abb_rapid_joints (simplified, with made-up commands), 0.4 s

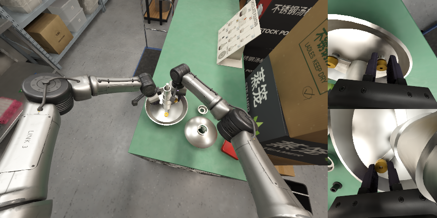R joints 62 7 -66 56 64 -97 -131, 598 -45 90, -19 2 -98, 9 100 0, 23. L joints 85 22 -114 83 89 -53 -3, 575 76 89, 8 -17 -98, 91 42 0, 23. Torso joints 468. Base. Camera 221 4 716, 43 3 -90, 6 -100 0
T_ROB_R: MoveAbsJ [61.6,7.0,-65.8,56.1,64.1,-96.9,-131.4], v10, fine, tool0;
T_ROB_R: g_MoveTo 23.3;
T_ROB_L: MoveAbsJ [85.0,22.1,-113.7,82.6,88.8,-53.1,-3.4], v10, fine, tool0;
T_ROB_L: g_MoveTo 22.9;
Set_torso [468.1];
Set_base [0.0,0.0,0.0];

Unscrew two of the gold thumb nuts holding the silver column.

T_ROB_R: MoveAbsJ [62.4,6.4,-67.3,55.6,64.2,-97.5,-139.8], v20, fine, tool0;
T_ROB_R: g_MoveTo 38.3;
T_ROB_L: MoveAbsJ [85.6,21.9,-114.4,83.9,86.8,-53.0,8.3], v20, fine, tool0;
T_ROB_L: g_MoveTo 32.7;
Set_torso [466.9];
